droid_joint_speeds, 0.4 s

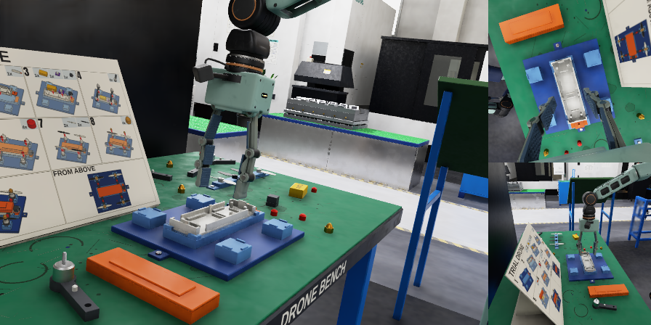R joints -14 50 32 76 -20 62 -91, 504 351 95, -8 7 -99, 67 74 0, 66. Torso joints 343. Base. Camera -221 459 287, 96 -19 -21, -16 -98 13

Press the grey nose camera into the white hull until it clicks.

[0.00, 0.00, 0.00, 0.00, 0.00, 0.00, 0.00, 0.52, 0.000, 0.029, -0.034, 0.035]
